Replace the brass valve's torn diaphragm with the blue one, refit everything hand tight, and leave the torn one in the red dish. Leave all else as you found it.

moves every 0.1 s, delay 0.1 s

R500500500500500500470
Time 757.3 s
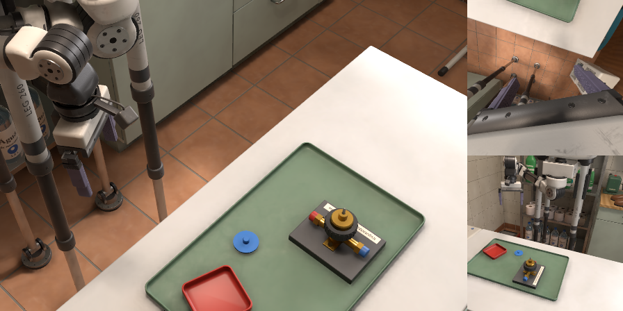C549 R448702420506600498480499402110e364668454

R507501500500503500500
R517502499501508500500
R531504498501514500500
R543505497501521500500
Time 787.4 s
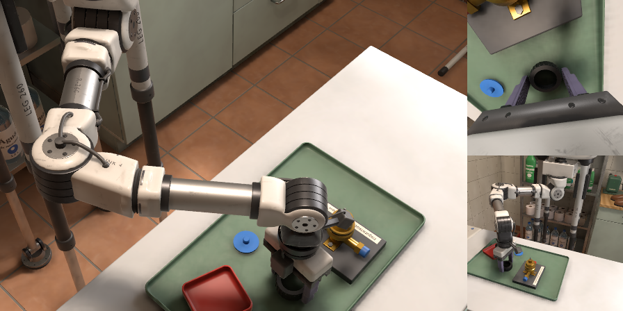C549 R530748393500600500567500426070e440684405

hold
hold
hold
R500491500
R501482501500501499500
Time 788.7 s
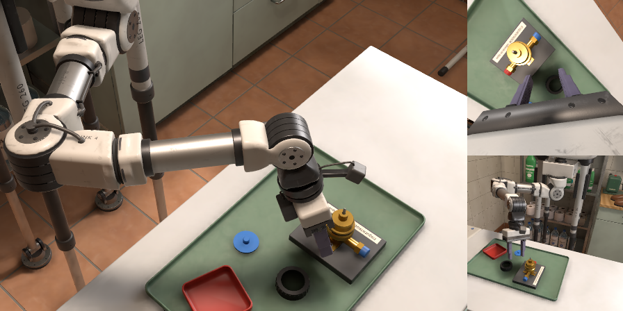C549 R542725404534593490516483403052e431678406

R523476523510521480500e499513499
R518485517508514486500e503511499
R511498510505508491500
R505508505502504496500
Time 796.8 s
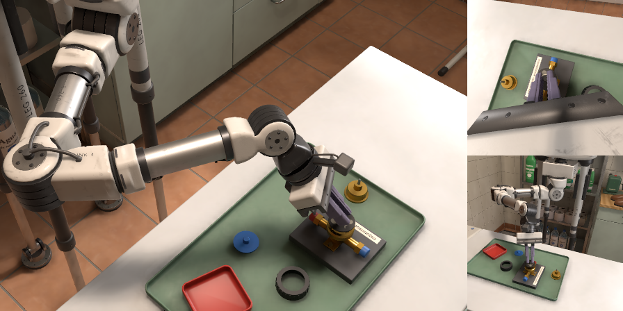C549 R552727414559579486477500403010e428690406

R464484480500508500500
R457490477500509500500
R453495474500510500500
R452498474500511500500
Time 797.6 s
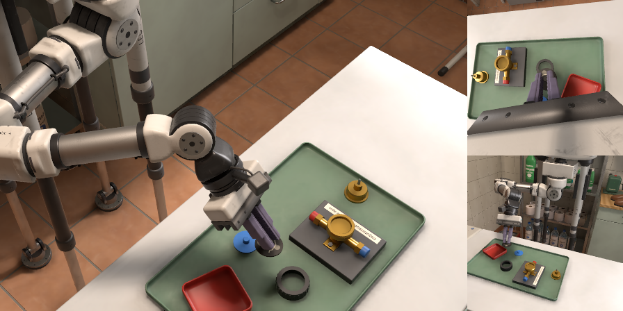C549 R517720395553580470450500413010e397688417

R461523479500510500500
R470531484500508501500
R482530490500506501500
R493523496500504500500
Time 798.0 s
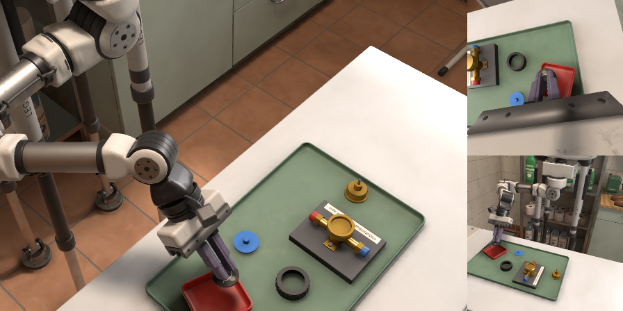C549 R500729385548580463438500421010e384694426

R499513499
hold
hold
hold
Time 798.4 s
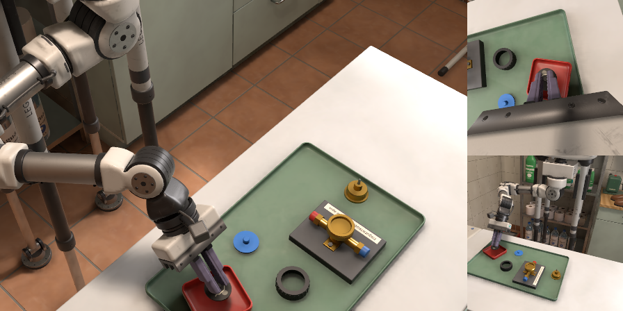C549 R499736384547580461436500423010e383698427

R499505499
R499510499
R499513499
R500514500
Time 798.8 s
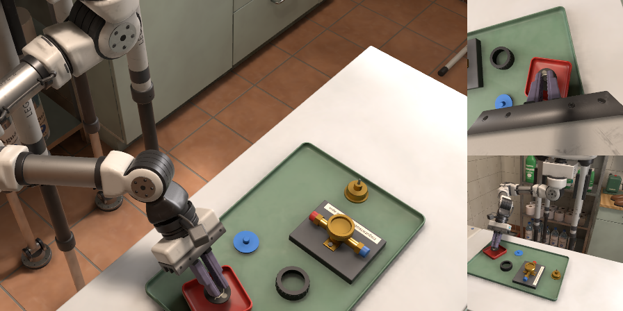C549 R498738384547579461436500423010e383699427

R500511500
R500507500
R500504500
R500502500500500500516
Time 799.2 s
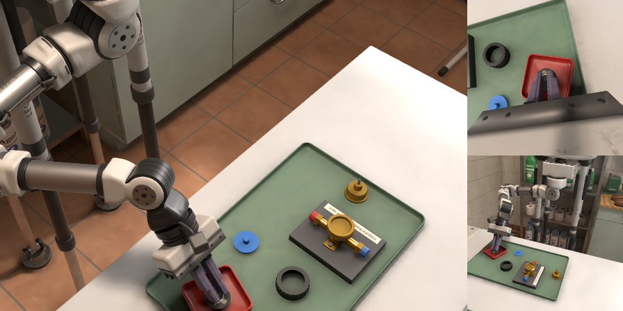C549 R498742384546580461436500423010e383702428

hold
hold
hold
hold
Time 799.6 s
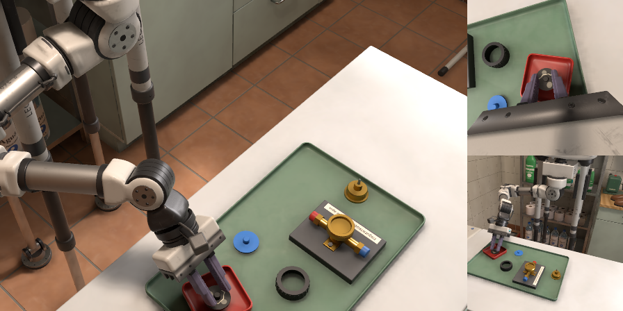C549 R498743384547580461436500424026e383702428

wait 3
R500492500
R502484503500499500530
R507482514500497501500
R513484528500494501500
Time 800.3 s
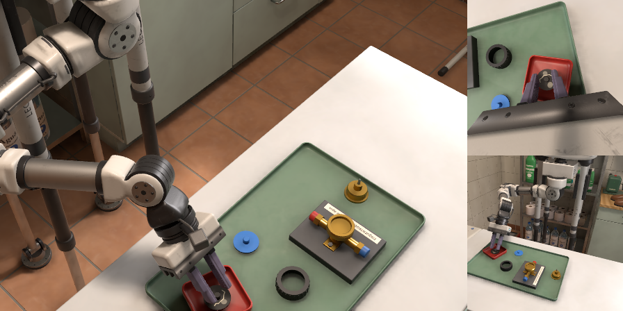C549 R499739384547580461436500423026e383700428

R519487541500491501500
R522490548501489500500
R522496548501489500500
R519502542500491500500
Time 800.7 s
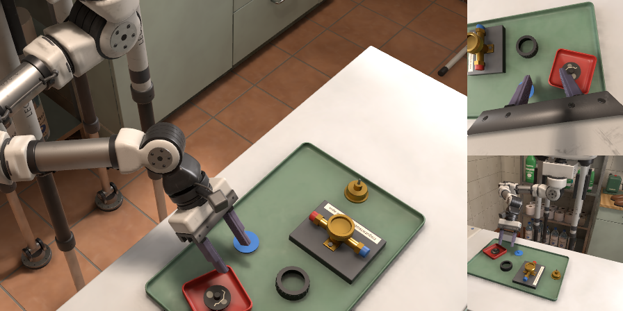C549 R506734401550580467446500416056e386697424

R512509527500494501500
R506514512
R502510504501499500500
hold
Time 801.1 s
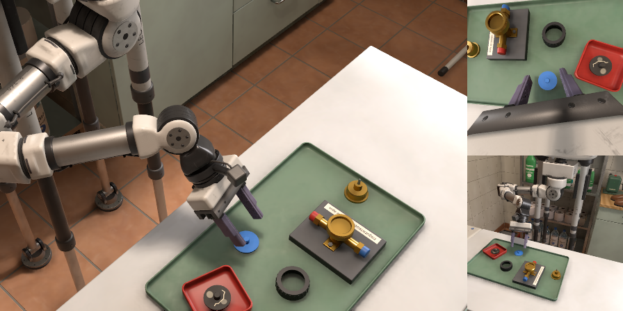C549 R511737413552581472454499411056e390698421

hold
R500500499
hold
hold
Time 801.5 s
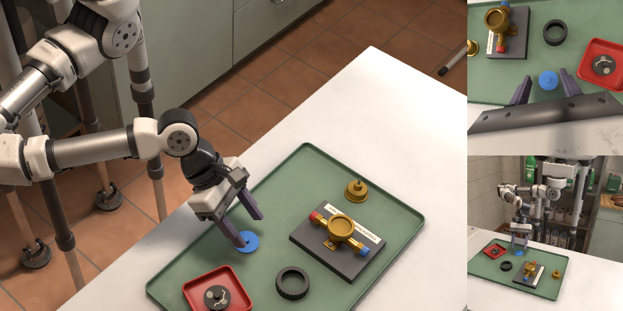C549 R511738413552581473454500411056e390699422

R499507499500500500470
R498513499
R498514499
R499511499
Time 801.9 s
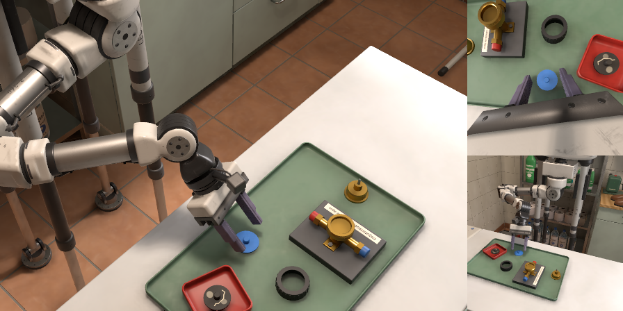C549 R511741413553581473454500411048e390701422

R500506500
R500502500
hold
R500500500500500500481
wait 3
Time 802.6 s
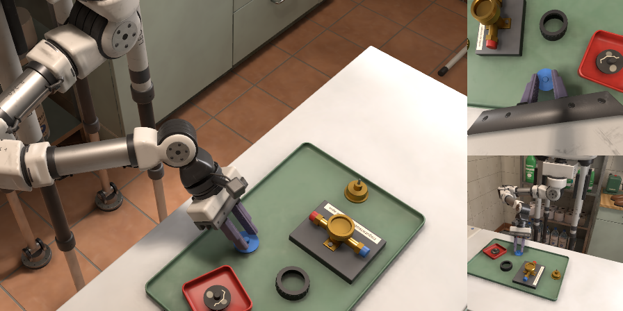C549 R511743413553581473454500411026e389702423

hold
hold
hold
hold
R500500500500500500496
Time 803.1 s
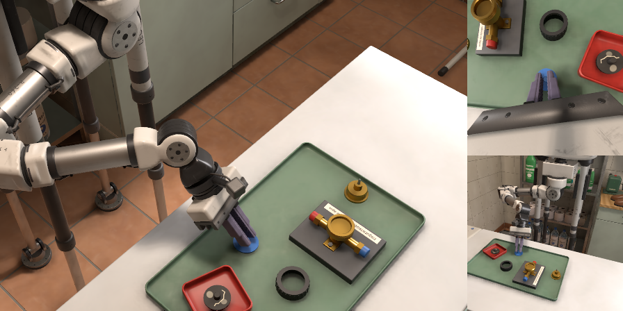C549 R511743413553581473454500411010e389702423

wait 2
R502493500e501493498
R507485500500499500500e507487493
R520480501500496500500
R533478501500494500500
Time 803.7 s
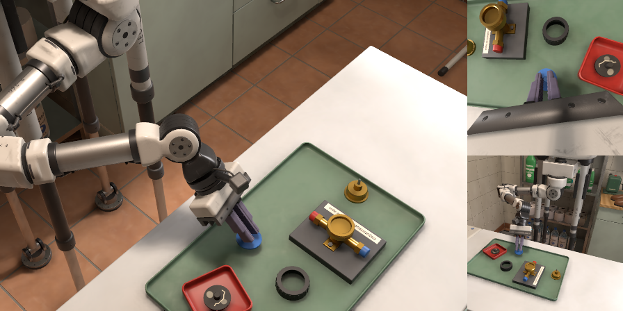C549 R513739413553581474455500411010e391699421

R544476501500493500500
R550476502500492500500
R552477502500491499500
R551479502500491499500
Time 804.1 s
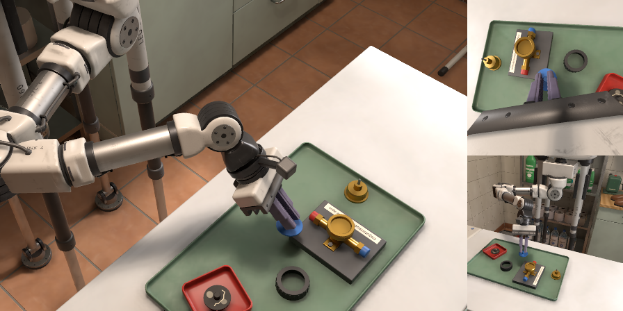C549 R532729414555581480466500406010e408693411

R546484502499492499500
R539492501499494499500
R524503500500496500500
R510510500
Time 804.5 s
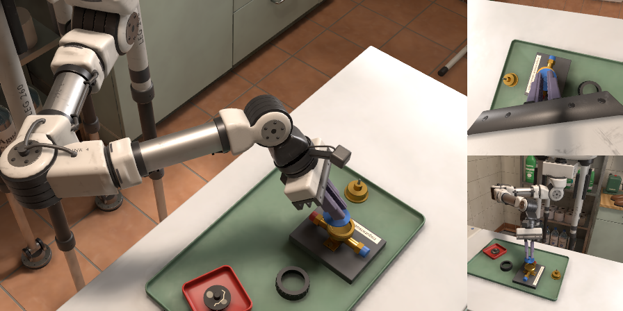C549 R551724415558581486476500403010e427689406

R502508500
hold
R500501500
hold
hold
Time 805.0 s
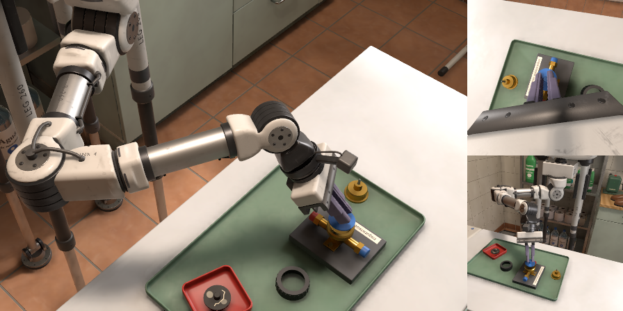C549 R552727415557581486477500403010e430690406

R500502500
R500504500
R500505500
R500505501
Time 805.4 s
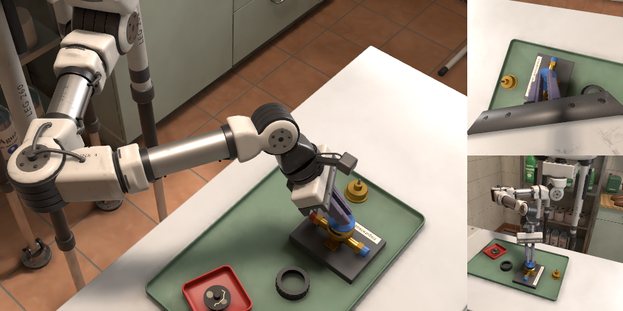C549 R552728415557581486477500403010e430691406

R500504501
R500504500
R500505499
R500505499
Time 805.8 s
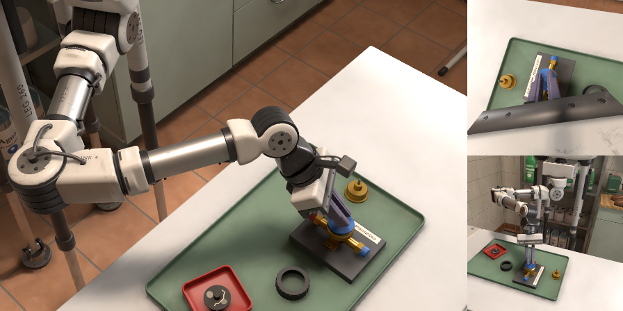C549 R552730415557581486477500403010e430692406

R500503500
hold
R500500500
hold
hold
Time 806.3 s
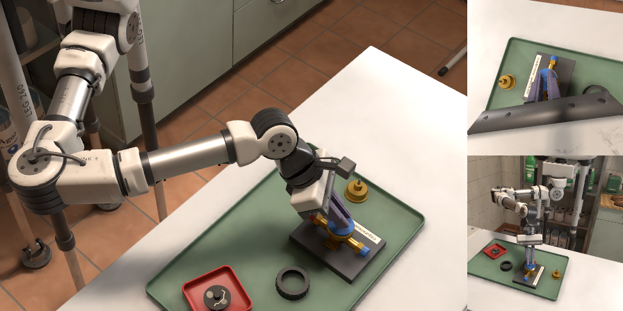C549 R552730415557581486477500403010e430693406

hold
hold
hold
R500500500500500500514
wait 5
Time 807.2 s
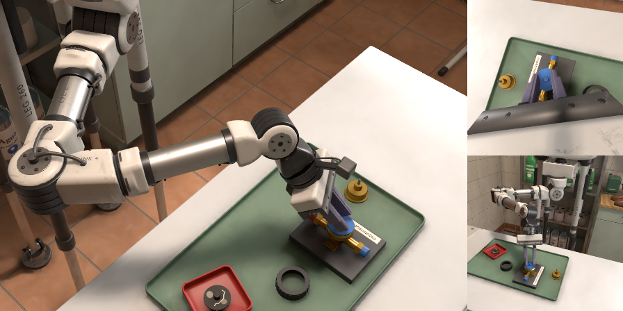C549 R552730415557581486477500403024e430692406

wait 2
R500493501
R501486504500499500528
R506486515500498499500
R512491527500497499500
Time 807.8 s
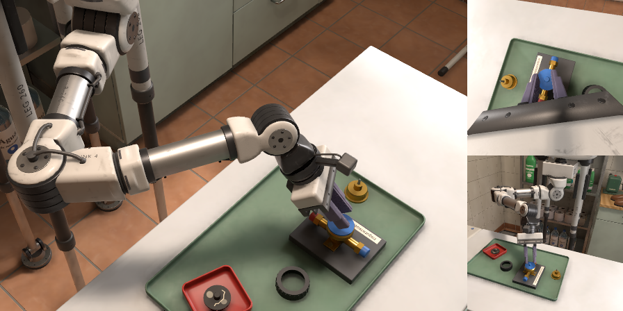C549 R552727415557581487477500403024e430691406

R518496539500495499500
R521500547500494499500
R520505547499494499500
R518510541500495499500
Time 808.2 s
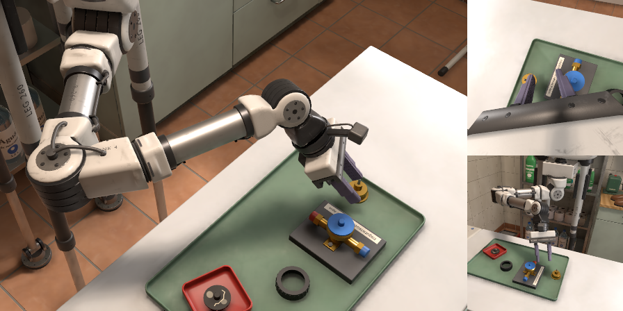C549 R559725431560580490484500401049e440689405

R511514526500497499500
R505515512500498499500
R501510504
R500504501
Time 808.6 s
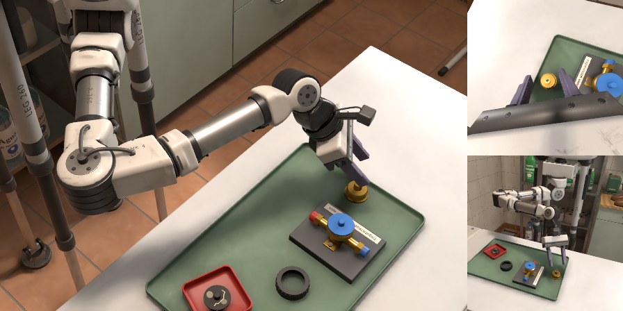C549 R564730443561579493489500401052e448692405

hold
R500500499
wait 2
R500507499500500500468
R500514499
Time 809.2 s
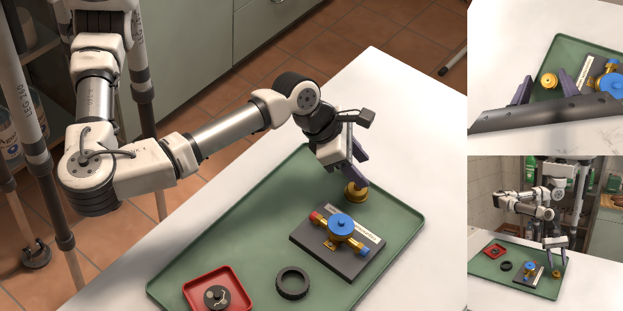C549 R564731443561579494490500401052e448693405

R500515499
R500511500
R500507500
hold
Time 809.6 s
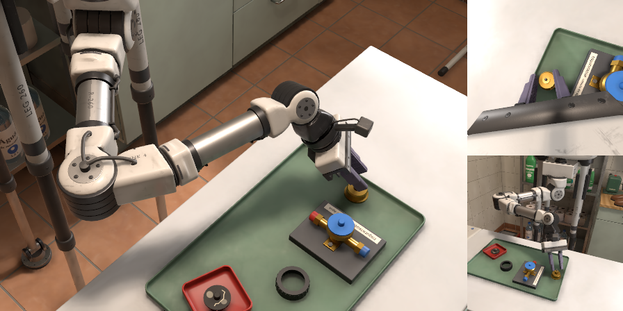C549 R564737443561579493490500401024e448696405

R500501500
R500500500500500500480
hold
hold
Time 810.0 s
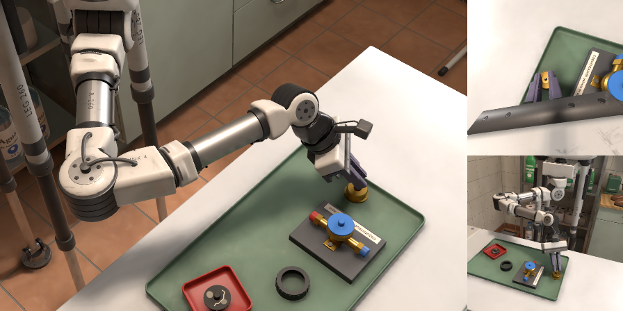C549 R564738443561579494490500401006e448696405

hold
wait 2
R499492500
R498483497500501500500
R495475487500502500500
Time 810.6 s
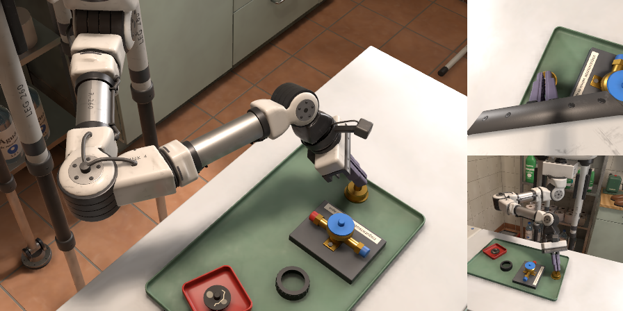C549 R564736443561579494489500401004e448696405

R491471477500503500500
R486470469500504500500
R484472464500505500500
R484475461500505500500
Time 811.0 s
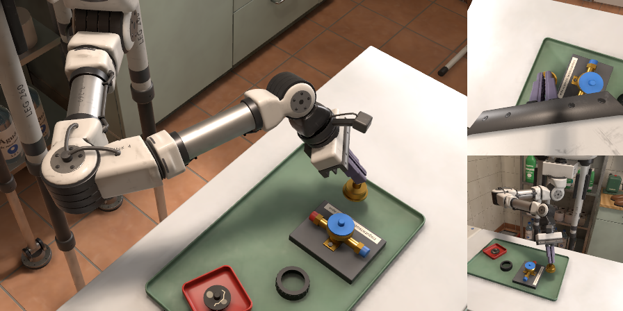C549 R560725434561579491485500401004e442690405

R484478462500505500500
R486485468500504500500
R489494476500503500500
R494503486
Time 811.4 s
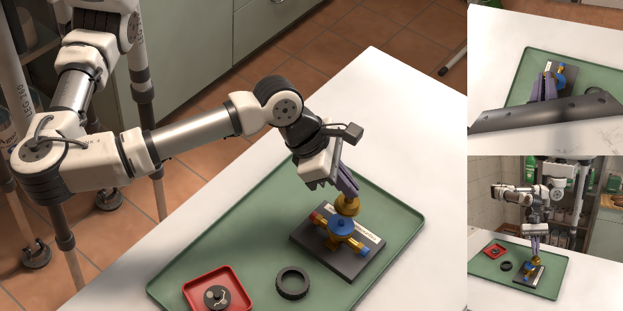C549 R554716419560579487479500402004e432686405

R498509494
R500508499
hold
hold
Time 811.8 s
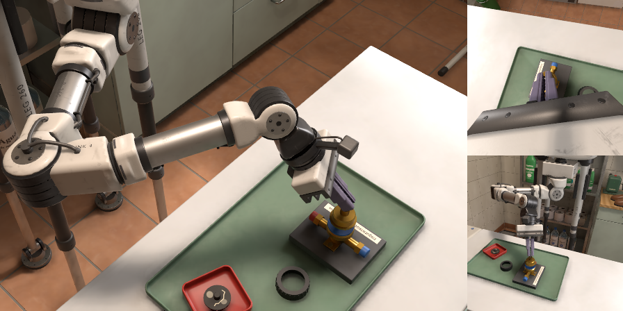C549 R552718415560579486477500403004e430688406

hold
R500501500
R500503500
R500505500
R499506500
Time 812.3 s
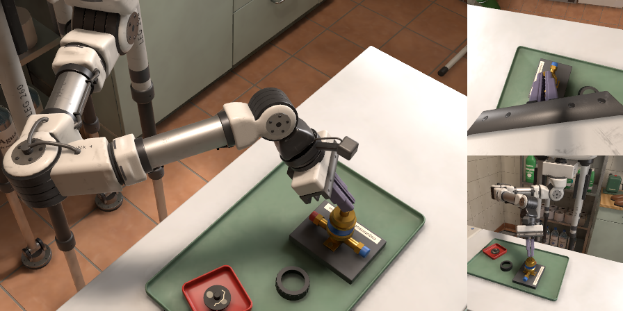C549 R552719415560579486477500403004e430688406

R499505500
R500505500
R500505500
R500505500
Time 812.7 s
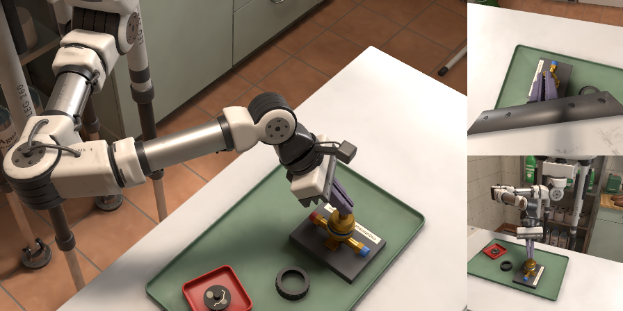C549 R552721415560579486477500403004e429689406

R500504500
hold
hold
R500502500500500500518
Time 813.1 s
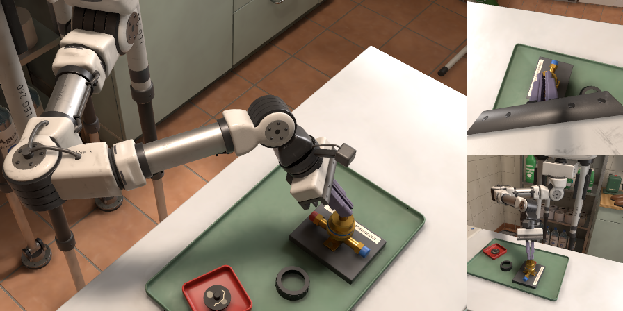C549 R552723415560579486477500403004e429690406

hold
hold
hold
hold
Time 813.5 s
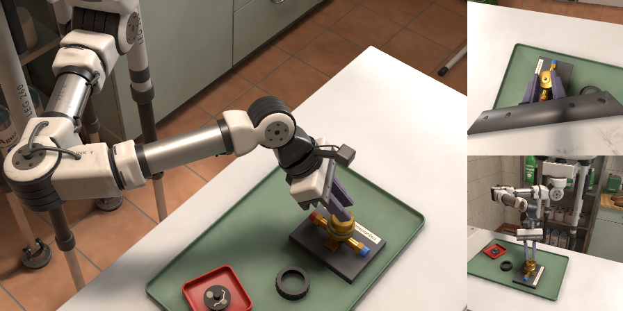C549 R552723415560579486477500403022e429690406

hold
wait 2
R500490500500500501500
R498481498498498503540
R489480489495493508540
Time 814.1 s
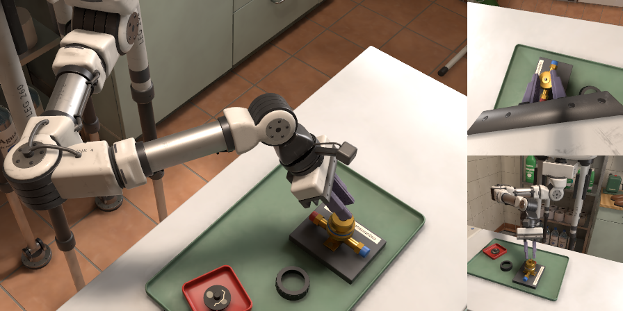C549 R552720415559580486478499403022e429689406

R480484478492486514540
R470492468491478521540
R463502462490472526540
R464518465493468528531
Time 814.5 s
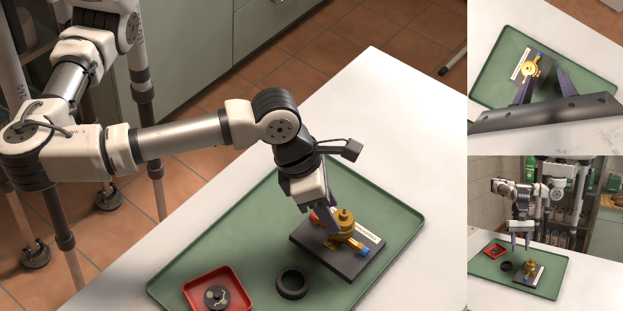C549 R542715404542590488505485401054e429679406

R470532472497466527500
R478543482500467524500
R486547490502471520500
R493540497503480514500
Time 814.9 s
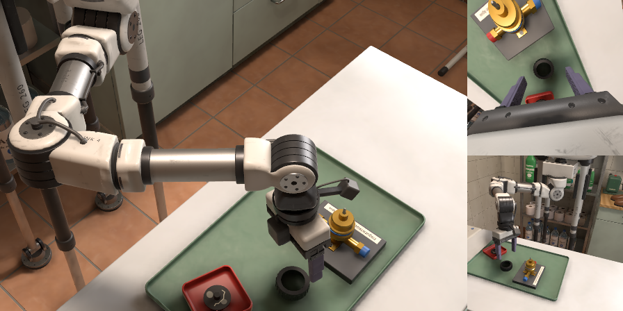C549 R531730393509600497555492417078e434676406

R497528500502489507500
R499514500
hold
hold
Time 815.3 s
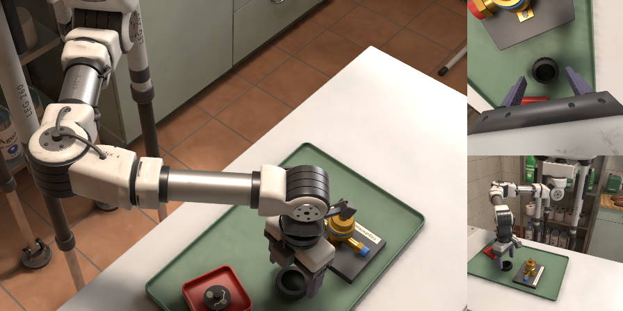C549 R530740393500600500567500426078e439681405

hold
R500508500500500500492
R500515500
R501516500
R501512500
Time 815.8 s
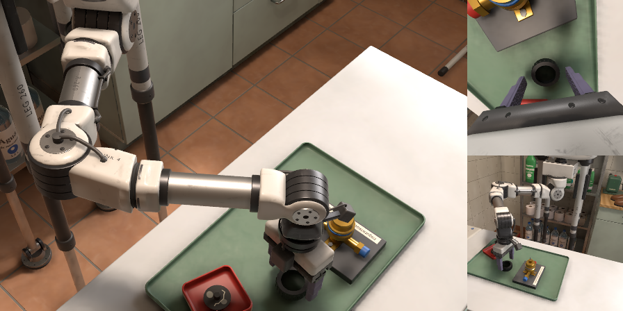C549 R530743393500600500567500426078e439682405

R500507500
hold
hold
R500500500500500500460
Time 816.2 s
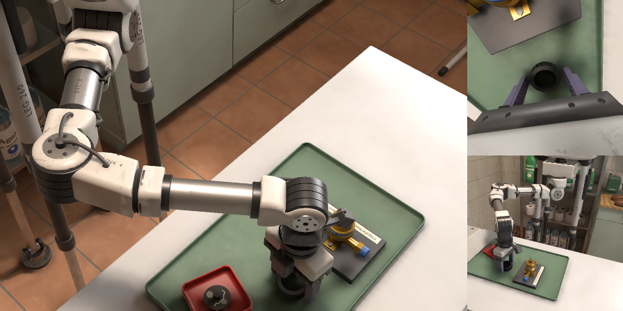C549 R530747393500600500567500426070e440684405

R500500500500500500460
R500500500500500500460
R500500500500500500490
R500500500500500500490
R500500500500500500490
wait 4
R500490500500494500500
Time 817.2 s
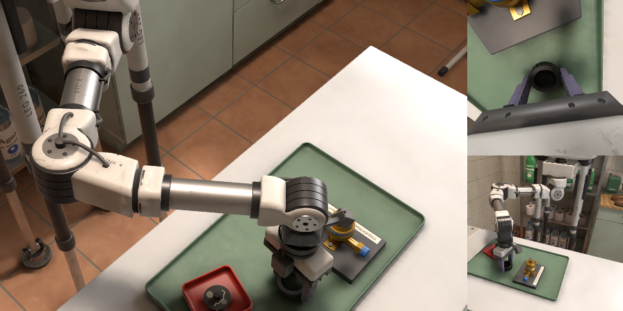C549 R530747393500600500567500426058e440684405

R501478501500487500500
R504467504500474500500e502488501
R507462507500462500500e507487501
R511464511500457501500
